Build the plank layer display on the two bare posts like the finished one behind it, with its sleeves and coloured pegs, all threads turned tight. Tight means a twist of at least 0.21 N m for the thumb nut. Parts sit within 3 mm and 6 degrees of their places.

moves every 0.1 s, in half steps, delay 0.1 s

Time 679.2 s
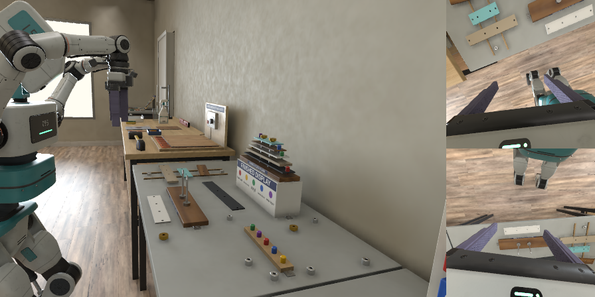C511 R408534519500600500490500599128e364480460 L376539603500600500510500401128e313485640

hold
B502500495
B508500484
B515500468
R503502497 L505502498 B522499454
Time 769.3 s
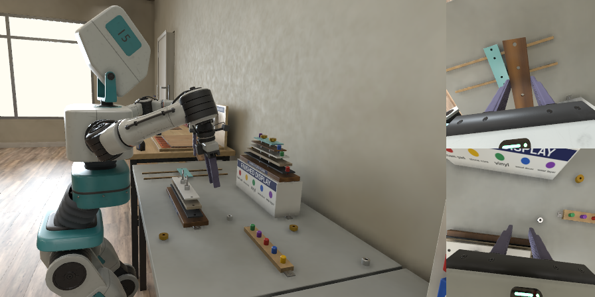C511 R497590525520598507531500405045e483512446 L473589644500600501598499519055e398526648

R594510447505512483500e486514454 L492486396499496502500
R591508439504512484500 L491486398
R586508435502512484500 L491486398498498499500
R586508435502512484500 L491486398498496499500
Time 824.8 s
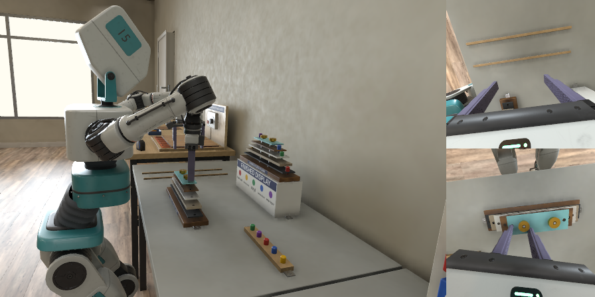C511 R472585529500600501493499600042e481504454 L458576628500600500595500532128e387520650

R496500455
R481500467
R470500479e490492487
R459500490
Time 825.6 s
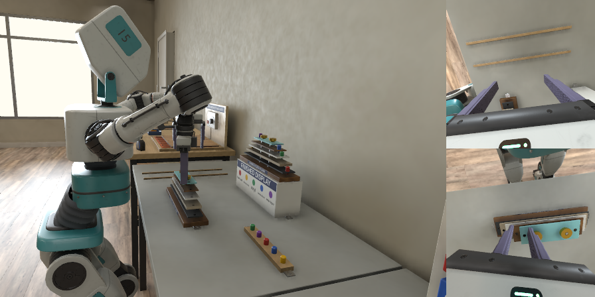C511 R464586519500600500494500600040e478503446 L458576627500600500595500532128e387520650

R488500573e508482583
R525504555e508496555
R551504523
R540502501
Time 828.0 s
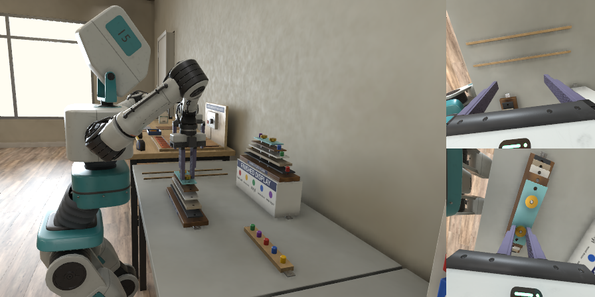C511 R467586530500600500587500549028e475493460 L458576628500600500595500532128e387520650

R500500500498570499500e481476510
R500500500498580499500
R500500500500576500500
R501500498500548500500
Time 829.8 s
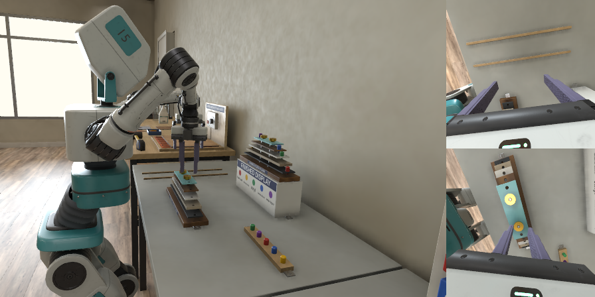C511 R470579528500600500600500491040e468487458 L458576628500600500595500532128e387520650

R572520445500486500500e523544442
R578528441498484499500e531562439
R578530439498484499500e529572438
R581530438498484499500e518562445
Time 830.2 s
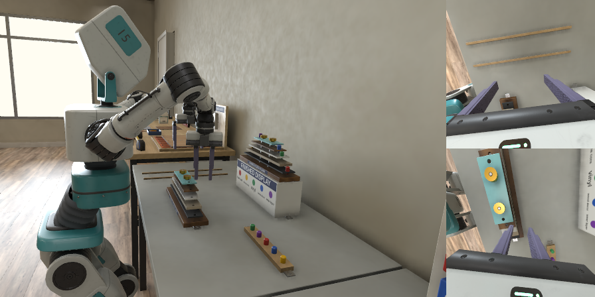C511 R486583516499600500600501502040e473496446 L458576628500600500595500532128e387520650

R581528438498484499500e511558451
R580528439501484498500e509558456
R580530439501484498500
R580530439498484499500
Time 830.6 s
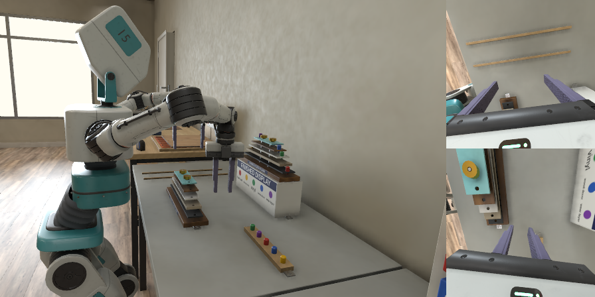C511 R504589502499600501599500515040e476510434 L458576628500600500595500532128e387520650

R580528439498482499500
R578528441499484497500e505540483
R574528444499486497500e505538487
R559530455500488500500e505522498
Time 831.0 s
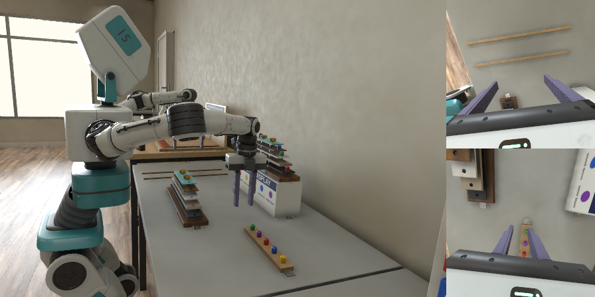C511 R521596489499600500596501527040e477519429 L458576628500600500595500532128e387520650

R536532474501492498500
R518528488499496497500
hold
hold
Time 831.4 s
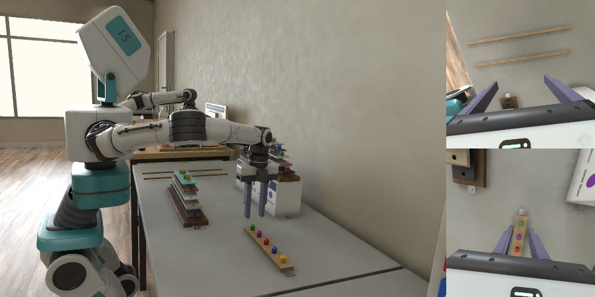C511 R528602483499600500595501532040e478523429 L458576628500600500595500532128e387520650

hold
hold
R499522504
R498544506
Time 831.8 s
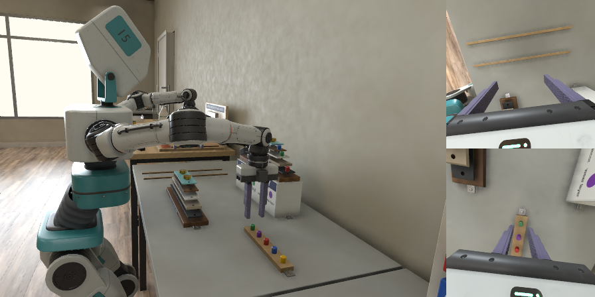C511 R528603483500600500595500532040e478523429 L458576628500600500595500532128e387520650

R499548504
R499540502
R498526499
R500514500
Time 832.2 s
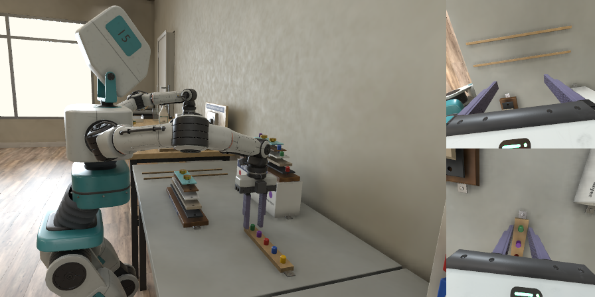C511 R528612484500600500595500532040e480526430 L458576628500600500595500532128e387520650

hold
hold
R500500500500500500460
hold
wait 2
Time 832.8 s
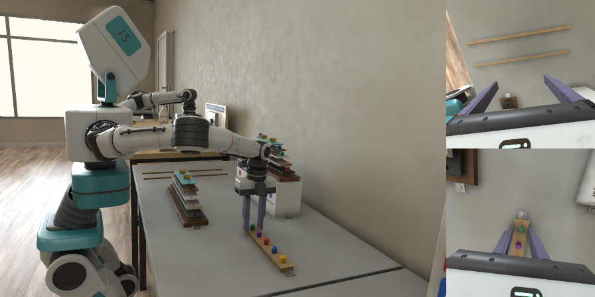C511 R528613484500600500595500532040e480527430 L458576628500600500595500532128e387520650

hold
hold
hold
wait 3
R499470502
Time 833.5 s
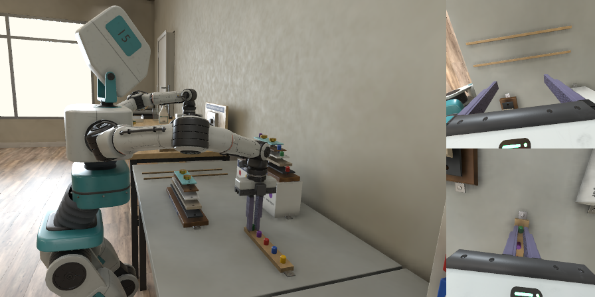C511 R528613484500600500595500532015e480527430 L458576628500600500595500532128e387520650

R495440502
R477424510e487470490
R458424518e485468490
R438438527e485474490
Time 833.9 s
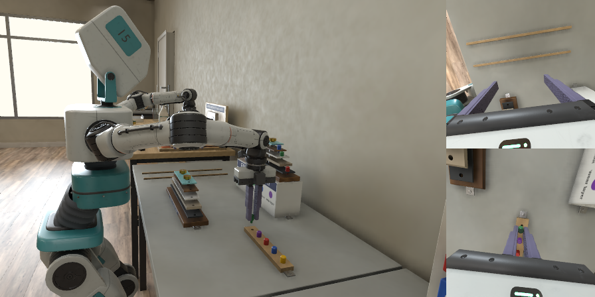C511 R526603485500600500595500532015e478523428 L458576628500600500595500532128e387520650

R421456535e487480490
R413468539e490482494
R413474541
R411474540
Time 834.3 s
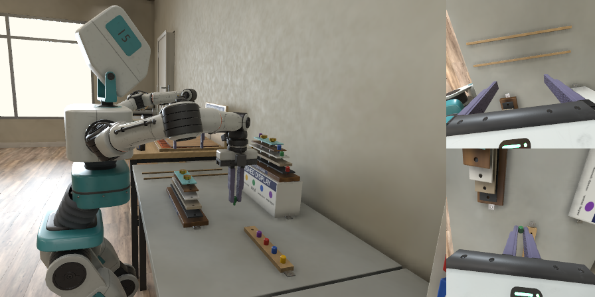C511 R510591492501600500595499532015e475518426 L458576628500600500595500532128e387520650

R411474540
R413474539
R415474539e499470519
R421478535e499468523
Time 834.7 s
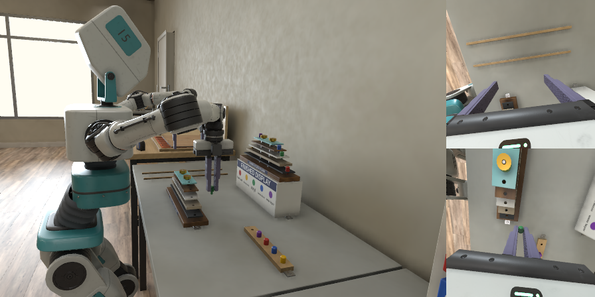C511 R490585501501600499595499532015e474514428 L458576628500600500595500532128e387520650

R434486530e501474520
R458506520
R478522511
R492520503
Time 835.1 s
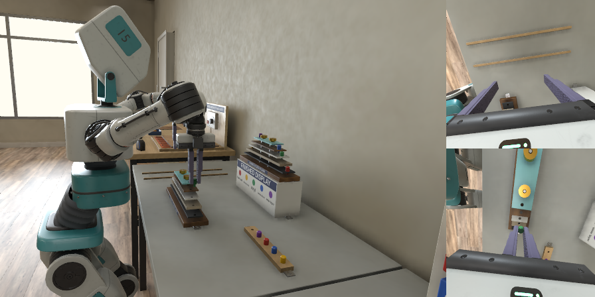C511 R476583507501600499595500532015e475508433 L458576628500600500595500532128e387520650

hold
hold
hold
R496516509
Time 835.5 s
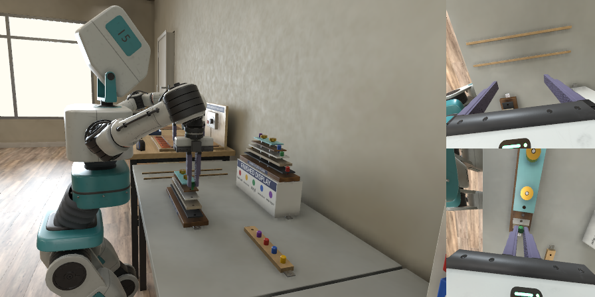C511 R475586508500600500595500532015e475509433 L458576628500600500595500532128e387520650

R493532517
R496534511
R500526504
R500522500
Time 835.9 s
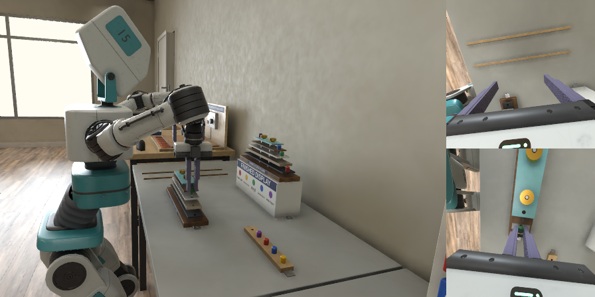C511 R474592510500600499595501532015e477510436 L458576628500600500595500532128e387520650

R500518500
R500510500
hold
hold
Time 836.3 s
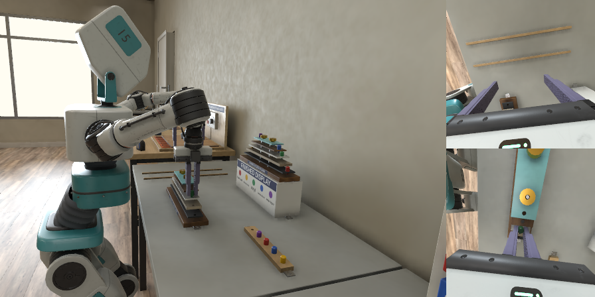C511 R474595510500600500595500532015e478511437 L458576628500600500595500532128e387520650

R500506500
R500510500500500500519
R500508500
hold
hold
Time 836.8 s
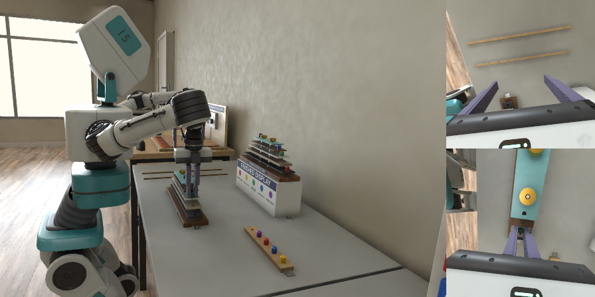C511 R474596510500600500595500532015e479512437 L458576628500600500595500532128e387520650

hold
hold
R500496500
R503472499e491486494
R509452493e484482485
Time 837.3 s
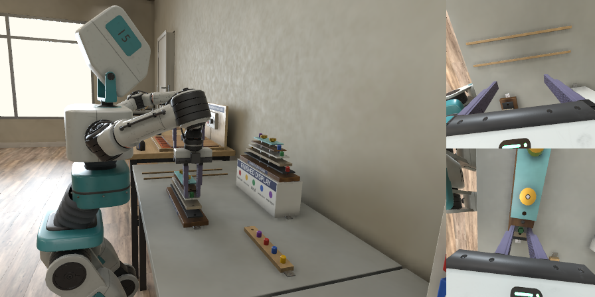C511 R474596510500600500595500532034e479512437 L458576628500600500595500532128e387520650

R530460480e483496472
R554482468500500500505
R572502455
R584514447
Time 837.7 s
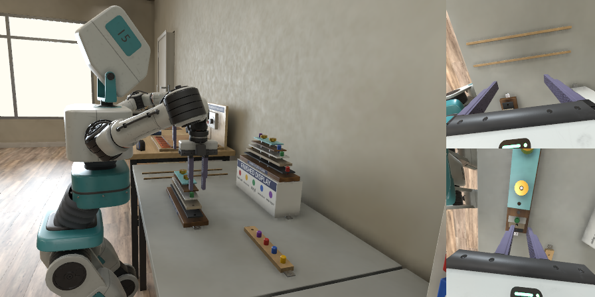C511 R481588506500600500595500532034e475511431 L458576628500600500595500532128e387520650

R589518445
R589520445e491522475
R587520444e492516482
R589518445
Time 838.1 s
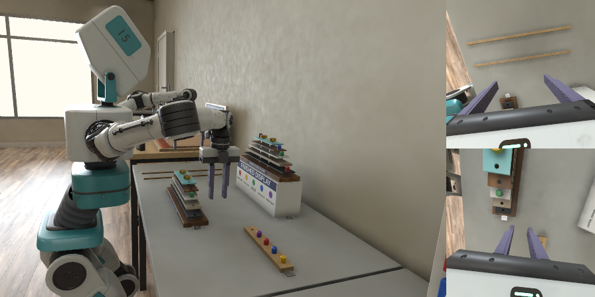C511 R500592494499600500595501532039e473518424 L458576628500600500595500532128e387520650

R589518445
R588518447
R583516449
R574518454
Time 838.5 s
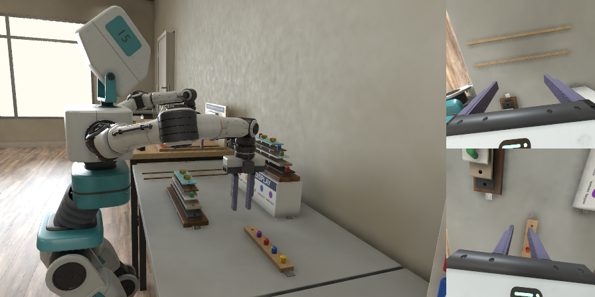C511 R519596481499600500595501532039e474522423 L458576628500600500595500532128e387520650

R551524469
R528530483
R513520494
hold
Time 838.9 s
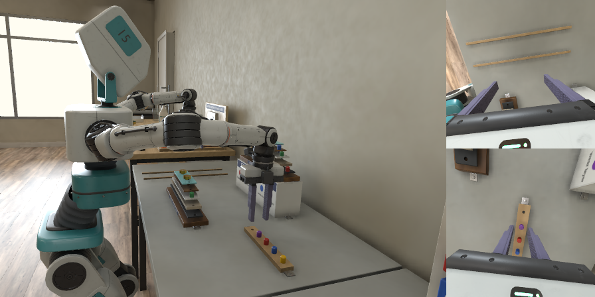C511 R531601474499600500595501532039e476525424 L458576628500600500595500532128e387520650

hold
hold
R499522502e501498503
R499544502
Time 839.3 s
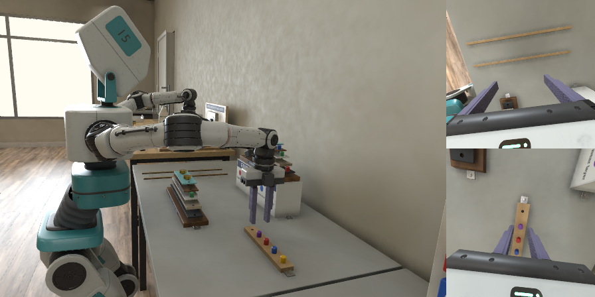C511 R531602474500600500595500532039e476525425 L458576628500600500595500532128e387520650

R499546502
R500540500e505528498
R500526500
R501514498
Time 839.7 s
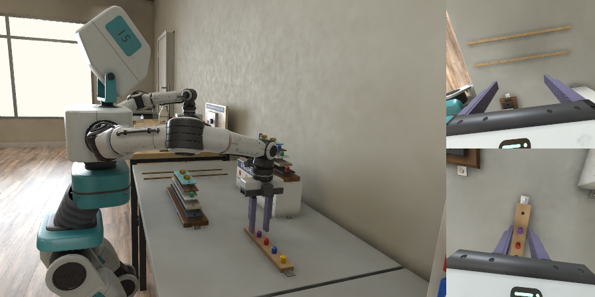C511 R531611474500600500595500532039e477528425 L458576628500600500595500532128e387520650

R499506502
hold
R500500500
R501498498500500500461
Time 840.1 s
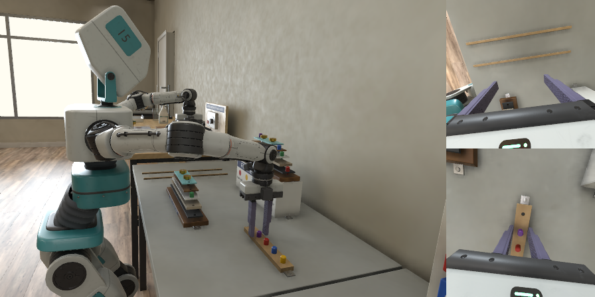C511 R531613474500600500595500532039e477530425 L458576628500600500595500532128e387520650

hold
R500500500
hold
hold
